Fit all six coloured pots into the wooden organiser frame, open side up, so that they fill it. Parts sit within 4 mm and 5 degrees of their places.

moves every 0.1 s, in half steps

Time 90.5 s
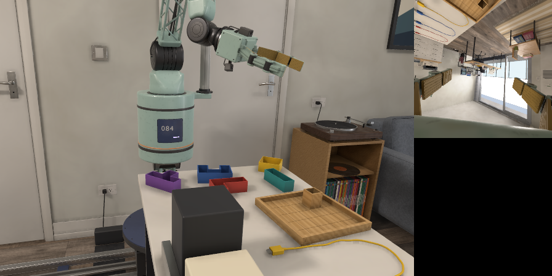C515 R564507490582531453551495586176e482367560

R500500500500500500460
R498500502500498502460
R495502503497494506460
R489504504494486511460
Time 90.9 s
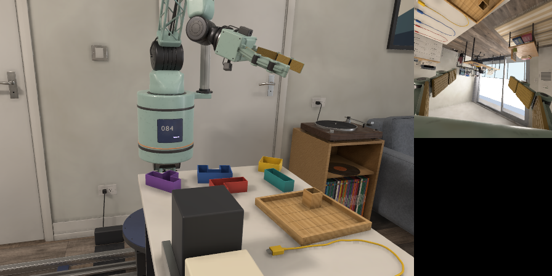C515 R563508490583533455548498588149e481367561

R483508507491478517460
R478510513488472524460
R475514514483466532460
R472518514480464535460
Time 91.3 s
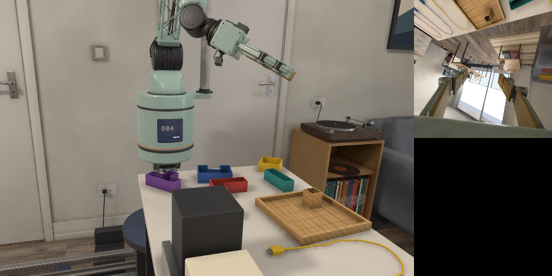C515 R558510493584545470526517595091e474364563

R472520512480464537460
R473518514478464537460
R475518514476464537460
R476522512476466537469
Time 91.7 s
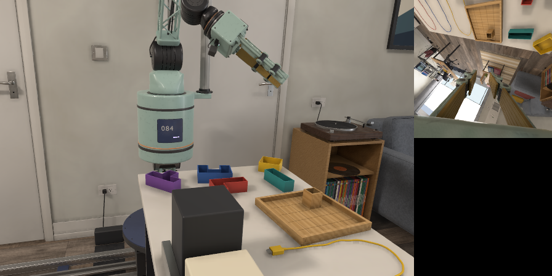C515 R552515496576562482492537593034e471361568

R478522511476466537500
R478522513476466537500
R478522511474464536500
R478522513474464534500
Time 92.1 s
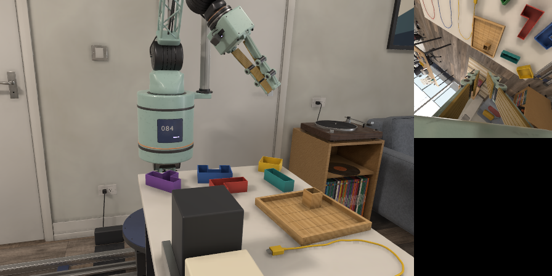C515 R547520498562577487457547577024e472358573

R478522513474466534500
R478524513474464534500
R478526513474464534500
R478526513477464533500
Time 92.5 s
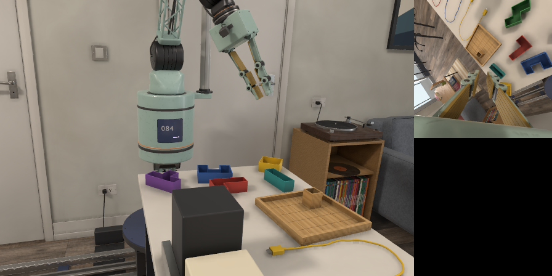C515 R542525500545588485427546551024e475357578

R477526515477462533500
R478528513475460530500
R478528513475460530500
R477528515475460529500
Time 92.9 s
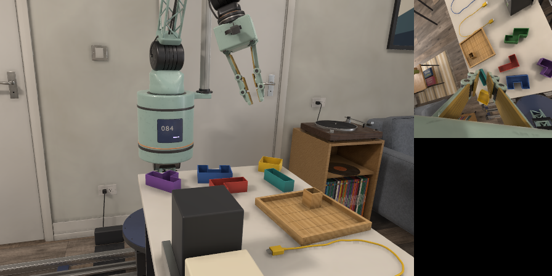C515 R537530503531593480407534517024e479356581

R475530514477460529500
R473532514478458527500
R475534514478456525500
R474534512480458523500
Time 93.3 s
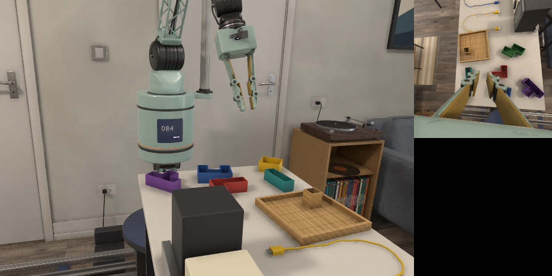C515 R532537506521594472403516480024e483356583

R474534512483460520500
R474532512485464516500
R478526509490472511500
R483522505493480507500
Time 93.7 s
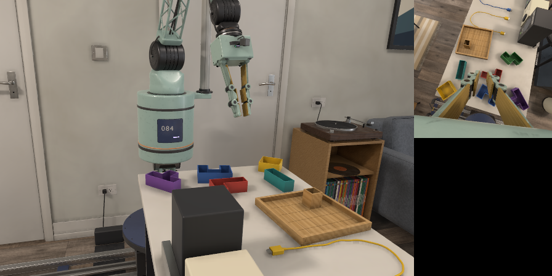C515 R528542508519592467410502456024e486358581

R483518505495480505500
R485516506495480505500
R487516504495480505500
R483522505493474505500
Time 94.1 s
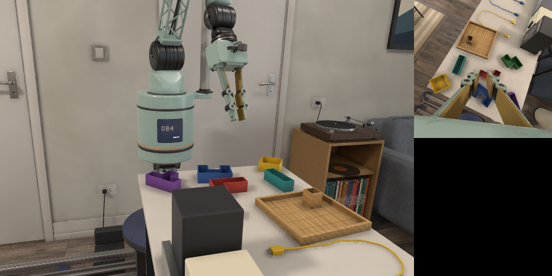C515 R525546509521592466419496442024e486359578

R476532510491464507500
R472538514491458505500
R471542516492458501500
R469546515494456499500
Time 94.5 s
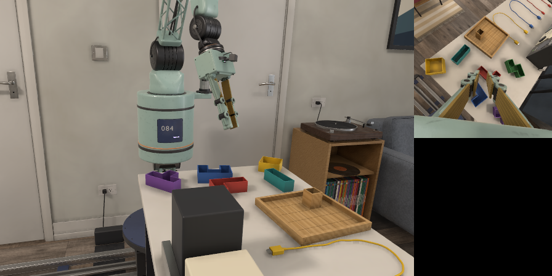C515 R518555512529590467441490420024e483363568

R469550515497456493500
R467552517500458488500
R467550519501462482500
R471550518503466478500
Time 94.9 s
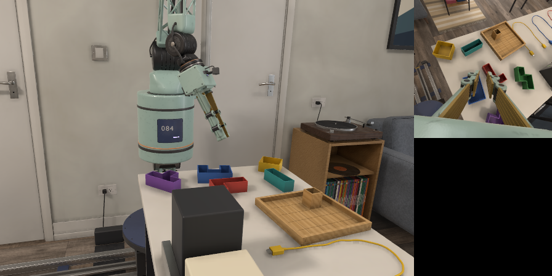C515 R512566516547586477468493406024e472374548

R469548515504468476500
R470546513504470474500
R472546514504470472500
R472548514505470470500
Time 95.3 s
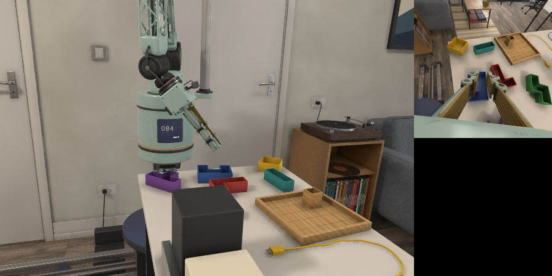C515 R506576519566575492490498400024e453392525

R474544512505474468500
R476540512503476470500
R482530509501482478500
R489518504500488488500
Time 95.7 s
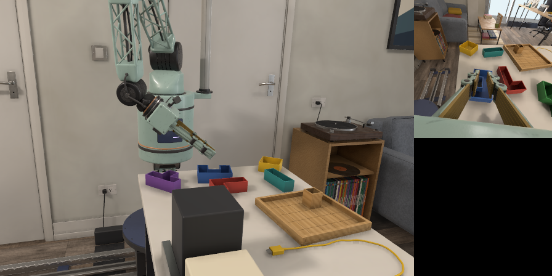C515 R501584522579561505506500400024e434413509

R496508501
hold
R500500500500500500500
hold
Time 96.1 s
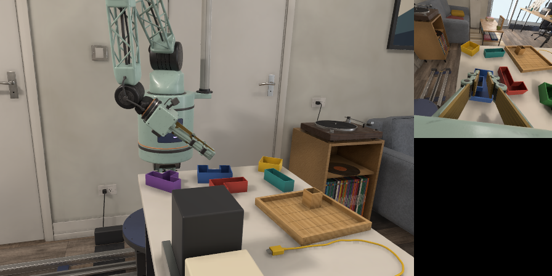C515 R501584522580560506508500400024e432415508

hold
R503506494500502500500
R507516491500504500500
R513530494
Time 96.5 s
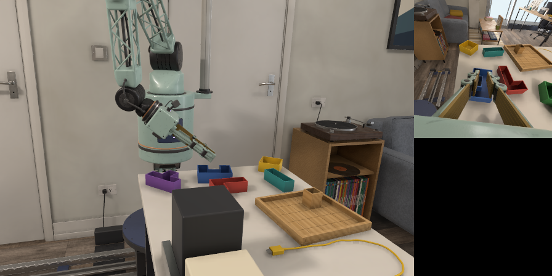C515 R502587521580560505507500400024e433417506

R516540499500502500500
R518544499
R518542501
R514532502
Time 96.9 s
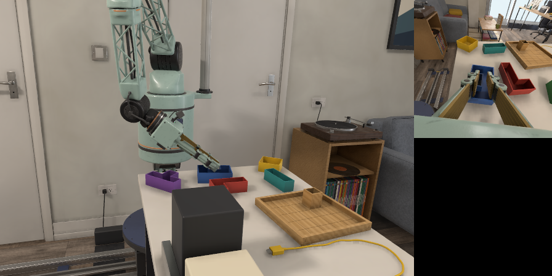C515 R506596521580560505506500400024e437427500

R508520501
R502508500
hold
hold
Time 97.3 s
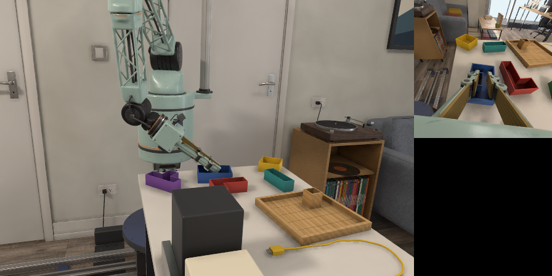C515 R506598521580560505506500400024e438430499

R500500500500500502476
hold
hold
hold
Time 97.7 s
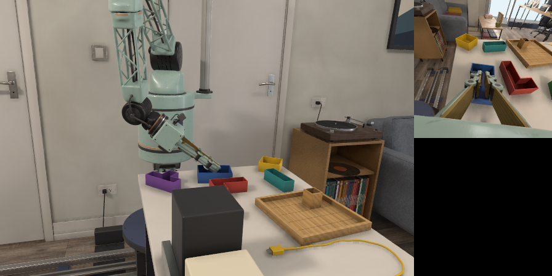C515 R506598521579561505506500400003e438430499

hold
hold
hold
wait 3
R500490500
